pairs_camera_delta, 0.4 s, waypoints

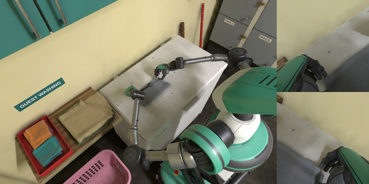R 153 -112 1295, -12 63 76, -72 -58 37, 30, tips 15 24 125, 21 69 126, 4 69 125, -13 70 122, -27 72 109. L -20 22 1215, 16 44 89, 58 68 -44, 30, tips 15 -24 124, 21 -69 126, 4 -69 125, -13 -70 122, -28 -72 109. Base. Camera 1906, -4 -56 -83

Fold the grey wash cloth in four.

R: position x=+2 y=-20 z=-19 rotation rx=+1.0 ry=-2.5 rz=-4.6 grip=+8 thumb thumb_x=+0 thumb_y=-4 thumb_z=+0 index index_x=+0 index_y=+4 index_z=+0 middle middle_x=+0 middle_y=+4 middle_z=+0 ring ring_x=+0 ring_y=+4 ring_z=+0 little little_x=+0 little_y=+4 little_z=+0 | L: position x=-13 y=-17 z=-32 rotation rx=-0.1 ry=+1.9 rz=+4.8 grip=+7 thumb thumb_x=+0 thumb_y=+4 thumb_z=+0 index index_x=+0 index_y=-4 index_z=+0 middle middle_x=+0 middle_y=-4 middle_z=+0 ring ring_x=+0 ring_y=-4 ring_z=+0 little little_x=+1 little_y=-4 little_z=+0 | base forward=+0 left=+0 turn_left=+0.0
